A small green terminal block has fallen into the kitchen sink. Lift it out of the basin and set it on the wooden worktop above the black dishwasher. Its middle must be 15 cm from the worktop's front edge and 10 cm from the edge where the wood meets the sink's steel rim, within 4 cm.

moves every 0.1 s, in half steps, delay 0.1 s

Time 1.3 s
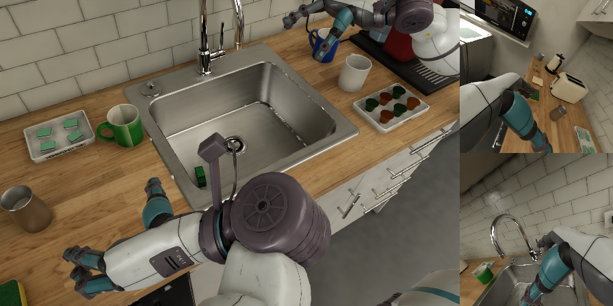C552 R553618435425557467452488587119t521486652i530630654m506630655e704652424 L465608299445557562566483574119t521513652i530370654m506370654e495605180

hold
R498498492504502500500t500503501i500497501m500496500
R495496480512504496500t500507501i500493501m500493500
R491492464521508492500t500510501i500490501m500490500
R486490455527510491500t500510500i500490500m500490500
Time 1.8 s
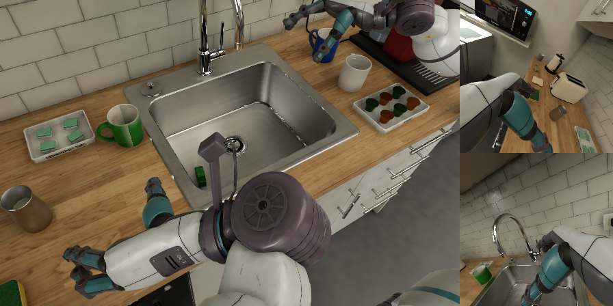C552 R552617432426562474454482587108t521494653i530622655m506623654e703651425 L465608299445557562566483574119t521513652i530370654m506370654e495605180

R482492446531512491500t500510500i500491500m500489500
R477496442533514490500t500510500i500490500m500489500
R474500439534514487500t500511500i500490500m500489500
R471504438534516487500t500502500i500497500m500495500
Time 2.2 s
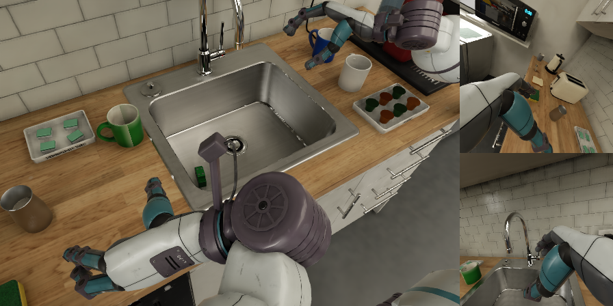C552 R548617423428570493460467586085t521505653i530610655m506611654e697648426 L465608299445557562566483574119t521513652i530370654m506370654e495605180

R466508437534516487500t500510500i500496500m500497500
R460514435534516487500t500501500i500499500
R452524432533514486500t500504500i500497500m500496500
R441536429533512486500t500504500i500498500m500498500
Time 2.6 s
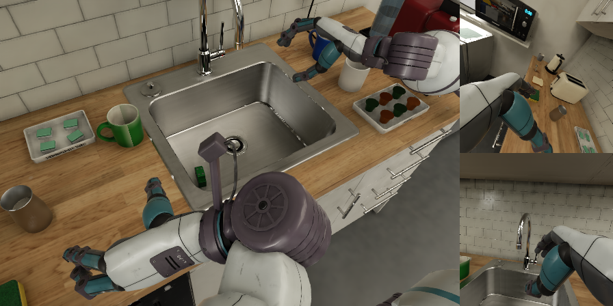C552 R541619411436574519466450579074t521512653i530606655m506606654e681642429 L465608299445557562565483574119t521513652i530370654m506370654e495605180

R439544437529510487500t501519498i500489499m500494499
R442544448522504491500t499500500i500500499m500498500e415488491
R446544460517500494500t500499500i500498500m500498500e444450495
R443552466513494495500t500491500i500503500m500501500e462400497 L503498501
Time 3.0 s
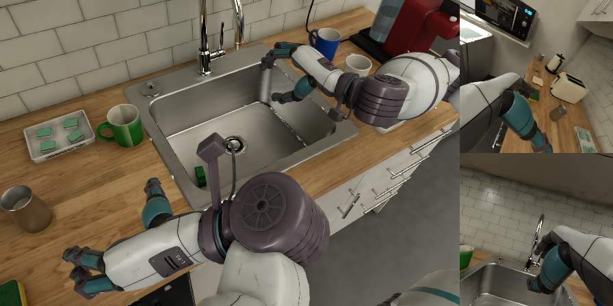C552 R529628399443574536465438571061t521520653i530601654m506602654e660639428 L465608299445557562565483574119t521513652i530370654m506370654e495605180

R434562471511488495500t500496500m500501500e470374495
R429574480504480494500e480388492
R429578493497472495500e495400491
R447566502491472496500e504414489
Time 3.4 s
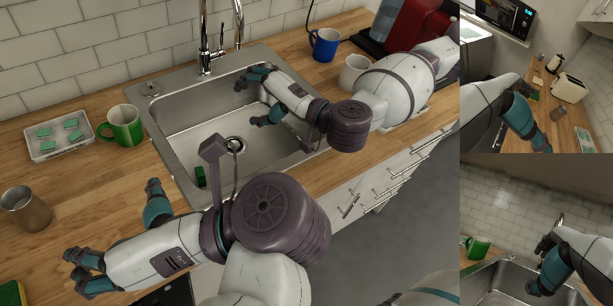C552 R515641394442573536457435562068t521514653i530602654m506602654e653617427 L465608299445557562566483574119t521513652i530370654m506370654e495605180

R471538504492478497500e510440493
R486518503493486499500e512464496
R490514503493488499500e508468494 L499500498
R488514504495490498500e504454491
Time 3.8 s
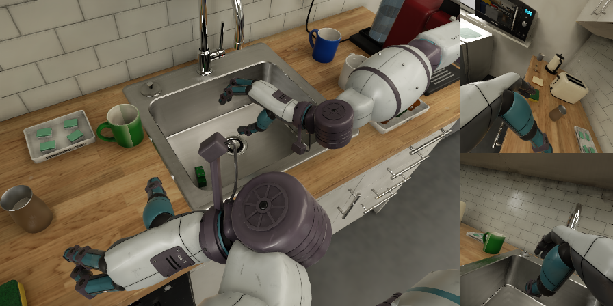C552 R509649395439575525448438559068t521514653i530602654m506602654e653604425 L465608299445557562566483574119t521513652i530370654m506370654e495605180

R487516502495490498500e501470493
R485514496495490498500e508546512 Le499502498
R487516502495490498500e518628527
R489522519493488499500e528638524
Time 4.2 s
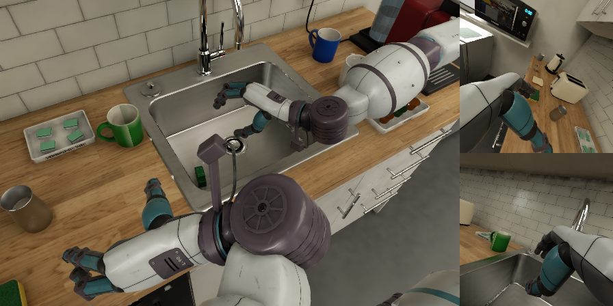C552 R506653394438577518443441557068t521514653i530602654m506602654e654602425 L465608298445557562566483573119t521513652i530370654m506370654e495606180

R481536530489478496500e535590516
R472544528485468496500e529542508
R470544524482464496500e522512504
R474542524481464494500e514492502
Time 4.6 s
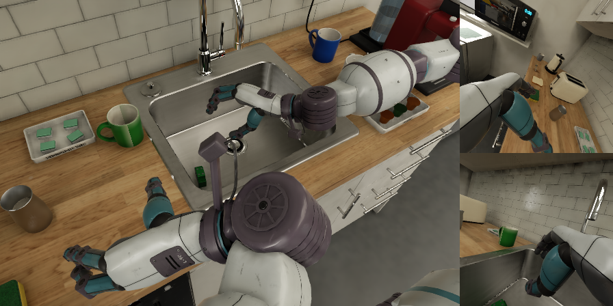C552 R501660398439580501432447551068t521514653i530602654m506603654e659621428 L465608299445557562566483574119t521513652i530370654m506370654e495606180

R478538527481466494500e504468498
R480538528480466492500
R480536523480466492500
R481536521479466490500
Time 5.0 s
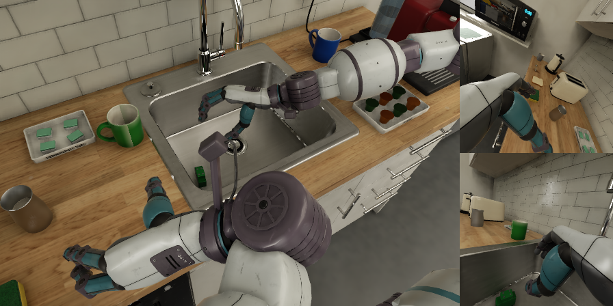C552 R497670403448581473417459536068t521514653i530602654m506603654e656610427 L465608299445557562566483574119t521513652i530370654m506370654e495606180

R481536521479468490500
R483530524481470489500e391388436
R487538518481470489500e398452449
R488544508483470488500e414504467
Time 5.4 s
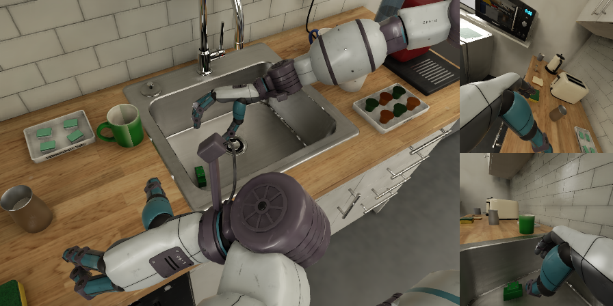C552 R494677406462578451408468521068t521514653i530602654m506603654e636589416 L465608299445557562566483574119t521513652i530370654m506370654e494606180

R486550494485472488500e427536481
R485550483488476490500e438542484
R486544478491484496500 L500500500
R491532478495490498500
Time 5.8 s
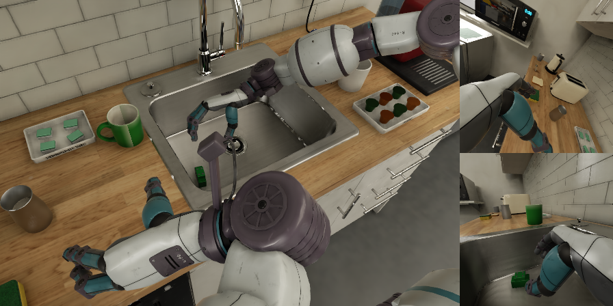C552 R492686403476575439403475508068t521514653i530602654m506603654e625595413 L465608299445557562565483574119t521513652i530370654m506370654e495605180

R496518488
hold
R500500500
hold
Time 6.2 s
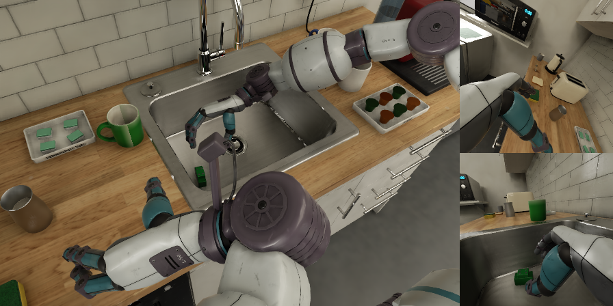C552 R491689401478574437403476506068t521514653i530602654m506603654e621599412 L465608299445557562566483574119t521513652i530370654m506370654e495605180

R497510490t500503500i500497500m500497500
R492536471t500506500i500495500m500495500
R487560453500502500500i500495500 L500500500
R485566447t500505500i500495500m500495500
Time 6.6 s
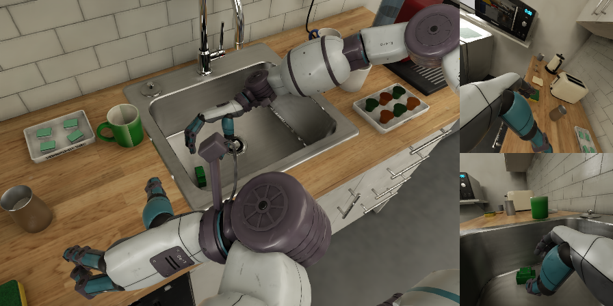C552 R490694397478574437403476506061t521517653i530599654m506599654e620600412 L465608299445557562566483574119t521513652i530370654m506370654e495605180

R485552458t500505500m500498500
R489536470t500499500i500500501
R495520482t500501500i500499500m500499500
R498508492t500499500i500499500
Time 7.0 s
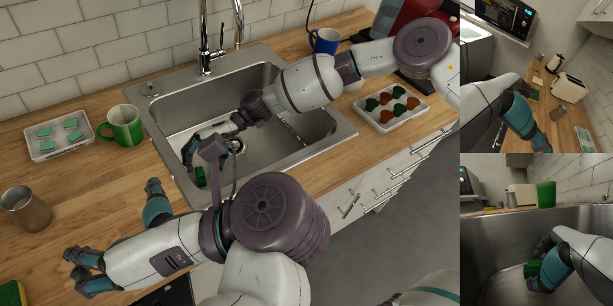C552 R487704389477574437403476507055t521521653i530596655m506596654e617609412 L465608299445557562566483574119t521513652i530370654m506370654e495605180

Ri500499500
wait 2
Rt500502500i500497500m500498500
Rt500505500i500494500m500495500
hold
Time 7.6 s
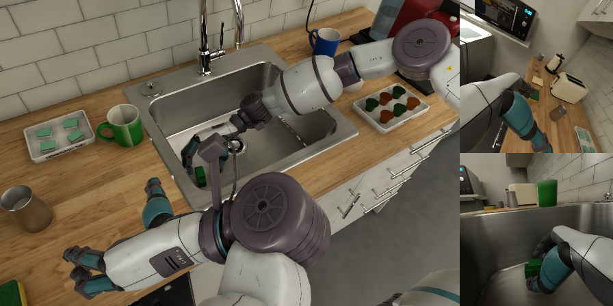C552 R487704388477574437403476507050t521522653i530592655m506593654e617609413 L465608299445557562566483574119t521513652i530370654m506370654e495605180

Rt500504500i500494500m500495500
Rt500504500i500494500m500496500
Rt500504500i500494500m500495500
Rt500504500i500494500m500495500
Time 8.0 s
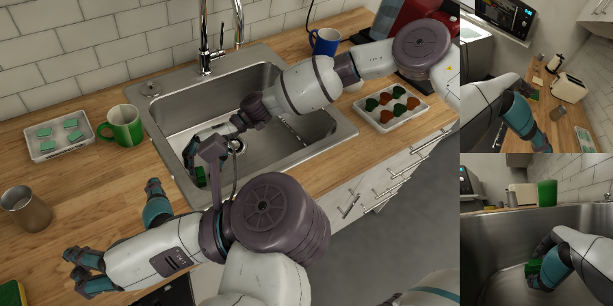C552 R487704388477574437403476507039t522527653i530585655m506588654e617609413 L465608299445557562566483574119t521513652i530370654m506370654e495605180

Rt500504500i500494500m500495500
Rt500504500i500494500m500495500
Rt500504500i500494500m500495500
Rt500505500i500494500m500495500
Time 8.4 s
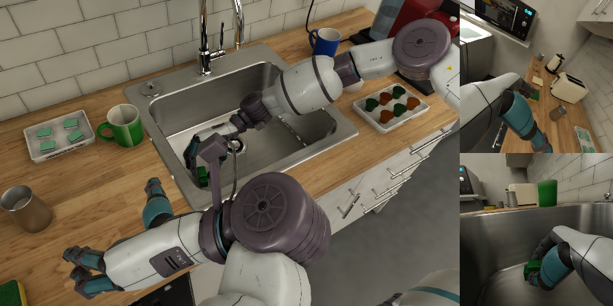C552 R487704388477574437403476507028t522532653i530578655m506581654e617609412 L465608299445557562566483574119t521513652i530370654m506370654e495605180

Rt500505500i500498500m500495500
Rt500502500i500497499m499500500
R500502500t500509498i500493498m500499499
Rt501515496i500489496m500497498
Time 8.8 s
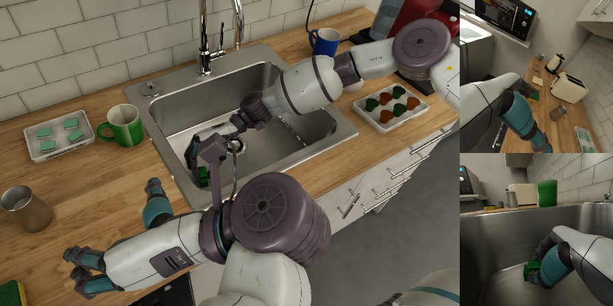C552 R487704389477574437403476507024t522533654i530576655m505579655e617609412 L465608299445557562566483574119t521513652i530370654m506370654e495605180

Rt501519495i500487496m501495498
R501496502t501517495
R502484508t501518495i499486496m500494499
R505468515
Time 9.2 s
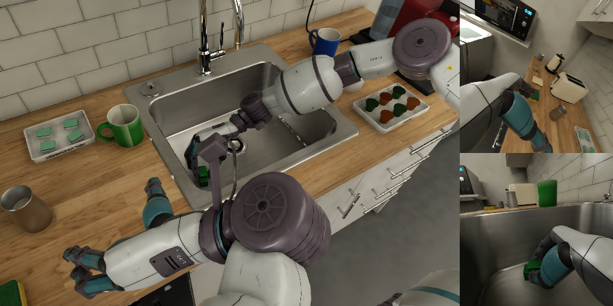C552 R487703389477574437403476507021t522534653i530574655m506577654e617608413 L465608299445557562566483574119t521513652i530370654m506370654e495605180

R508450525t501519495
R510448524
R505468515
hold
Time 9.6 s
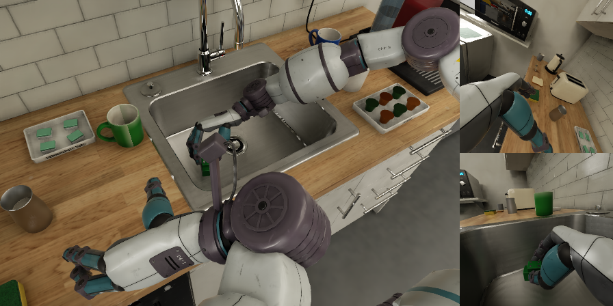C552 R489694393477575437403476507021t522534653i529574655m506577654e619603413 L465608299445557562566483574119t521513652i530370654m506370654e495605180

hold
hold
R509474491
R518446482
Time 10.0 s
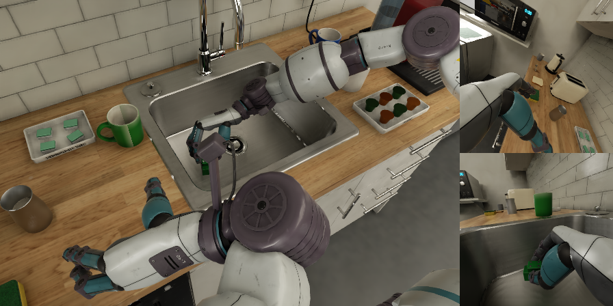C552 R489693393477574437403476507021t521534653i529574655m506577654e620601413 L465608299445557562566483574119t521513652i530370654m506370654e495605180

R523416475500502500500
R525404465500506500500
R518396460500510500500
R508400453500510500500
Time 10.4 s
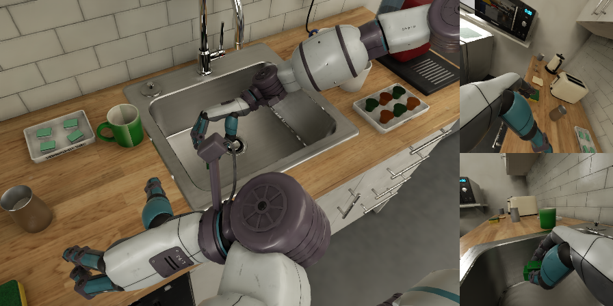C552 R493677387475574438404476510021t521534653i529574655m506577654e627589412 L465608299445557562566483573119t521513652i530370654m506370654e495605180

R493406443500512500500
R478414435499516498500
R463428427499518498500
R450442420500518500500
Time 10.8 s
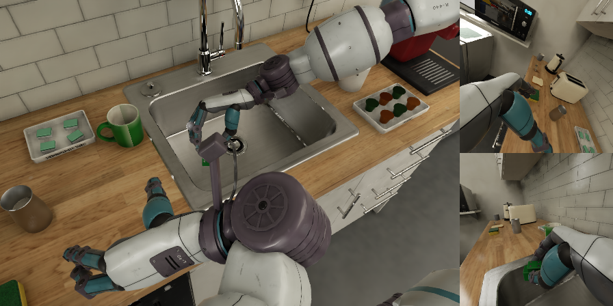C552 R491657375469574441405476520021t521534653i529574655m506577654e632574408 L465608299445557562566483574119t521513652i530370654m506370654e495605180

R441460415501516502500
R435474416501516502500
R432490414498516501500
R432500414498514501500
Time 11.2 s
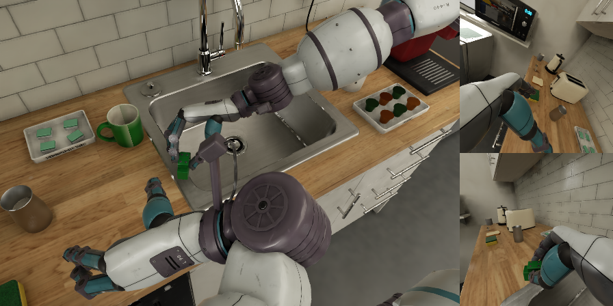C552 R478650358462575445408476531021t521534653i529574655m506577654e626572404 L465608299445557562566483574119t521513652i530370654m506370654e495605180

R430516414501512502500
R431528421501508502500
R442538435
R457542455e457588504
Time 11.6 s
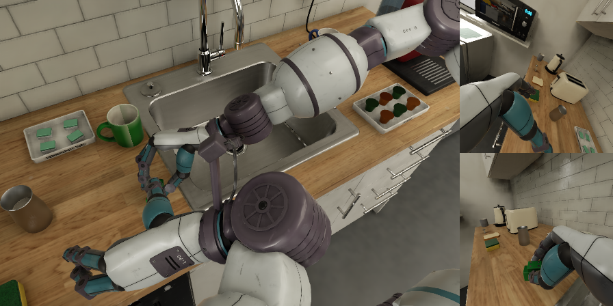C552 R463654341459575448410477538021t521534653i529574655m506577654e612583401 L465608299445557562566483574119t521513652i530370654m506370654e495605180

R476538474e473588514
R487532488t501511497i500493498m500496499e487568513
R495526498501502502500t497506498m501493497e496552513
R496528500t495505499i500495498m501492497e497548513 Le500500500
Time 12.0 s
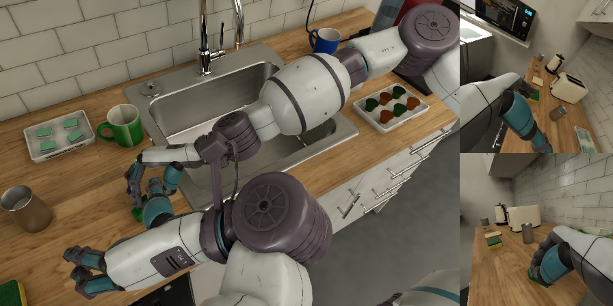C552 R459659336458574448411476538001t527549650i529564652m505577655e605596401 L465608299445557562566483574119t521513652i530370654m506370654e495605180

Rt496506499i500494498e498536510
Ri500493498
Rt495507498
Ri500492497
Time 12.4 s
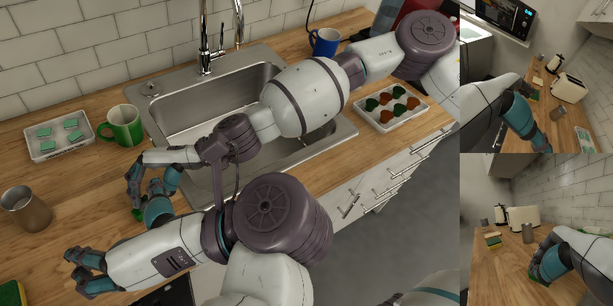C552 R459659335457574448411475538001t530550650i530565653m506577655e606600403 L465608299445557562566483574119t521513652i530370654m506370654e495605180

R496520502t495505498i499493497m500493498
R498508501t498502499i500498499m500498499e502510504
R498492501t500499500i500501500m500501500e503512505
R500480500e504500503
R501470502t501500500i500501500m500502500e506480499
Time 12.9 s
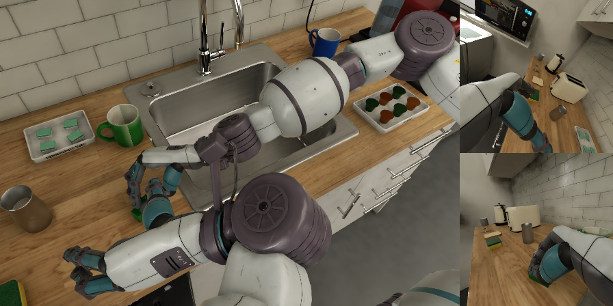C552 R459658335458574448411476538003t529548650i530566654m506577655e606601404 L465608299445557562566483574119t521513652i530370654m506370654e495606180

R505462502t499497501i500503500m500502500e506466495
R507458501t496490502i500511501m500505500e512462496
R516460501496498500500t494485502i500516501m500508500
R522448504491498505500t495483502i500516501m500510500
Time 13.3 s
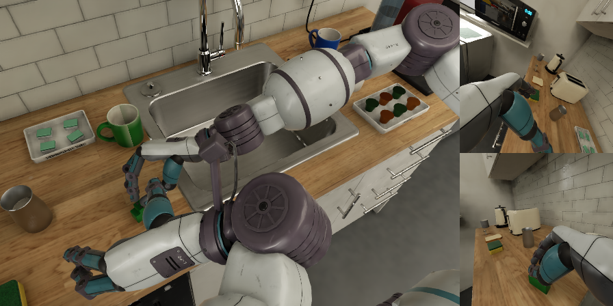C552 R460652335457574449411476538010t528545651i530571654m506580655e608596403 L465608299445557562566483573119t521513652i530370654m506370654e495606180

R539454502488496504500t496485501i500514500m500511500
R553458498487496505500t498486500i500512500m500511500
R562464493489496505500t499488500i500511500m500511500
R562474493491498505500t499488500i500511500m500510500
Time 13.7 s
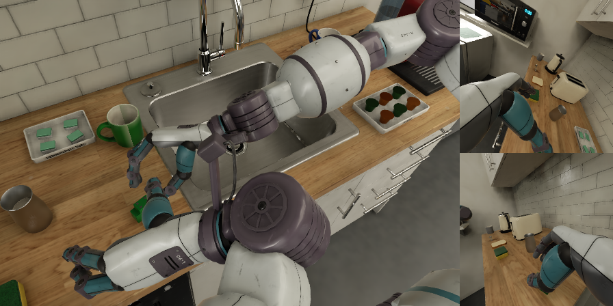C552 R469640335456568442411476539050t522523653i530592655m506595655e619595410 L465608299445557562566483573119t521513652i530370654m506370654e495605180

R550482493492498502500t500488500i500511500m500510500
R537490493t500492500i500508500
R520496495t500496500m500503500
R507498496500498500500
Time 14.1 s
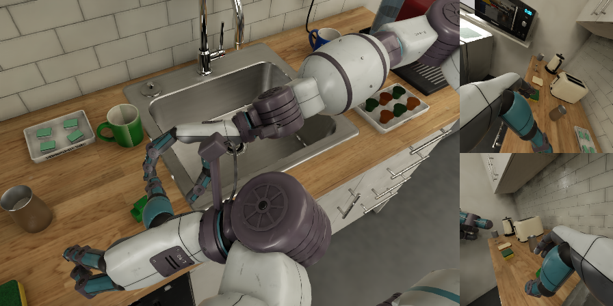C552 R478637334455565439411476539074t522511653i530604655m506606655e624598414 L465608299445557562566483573119t521513652i530370654m506370654e495605180

hold
hold
hold
R500500500
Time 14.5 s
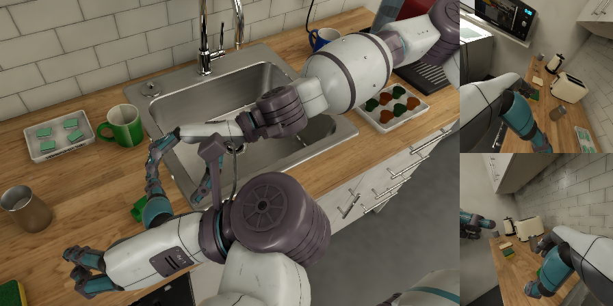C552 R479636333456565438411476538076t521510653i530605655m506606655e625597414 L465608299445557562566483574119t521513652i530370654m506370654e495605180

Rt500501500 L500500500
hold
hold
hold
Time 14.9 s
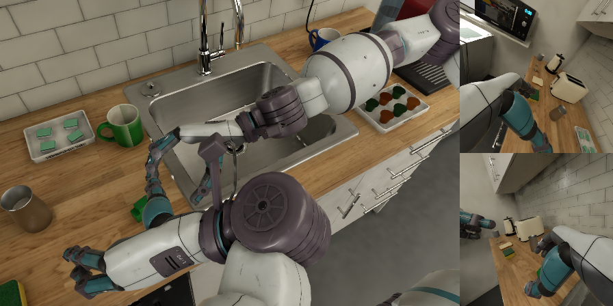C552 R479636333456565438411476538075t521510653i530605655m506606655e625597414 L465608299445557562566483574119t521513652i530370654m506370654e495605180

hold
hold
